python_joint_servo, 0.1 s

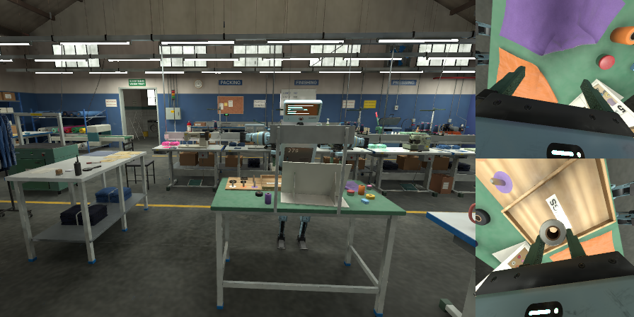R joints 122 53 -93 114 96 -92 -14, 455 -247 181, 0 0 -100, -96 26 0, 42. L joints 114 51 -83 113 93 -96 -13, 459 235 178, 0 0 -100, 97 25 0, 110. Torso joints 433. Base. Camera 2348 -395 627, -97 -8 -21, -8 100 1
right.servo_j([2.126, 0.926, -1.616, 1.983, 1.675, -1.601, -0.247])
right.gripper.move(0.042)
left.servo_j([1.981, 0.887, -1.446, 1.970, 1.615, -1.679, -0.234])
left.gripper.move(0.110)
torso.move(0.433)
base.move(0.000, 0.000, 0.000)

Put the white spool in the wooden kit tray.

right.servo_j([2.125, 0.966, -1.619, 1.934, 1.653, -1.641, -0.338])
right.gripper.move(0.038)
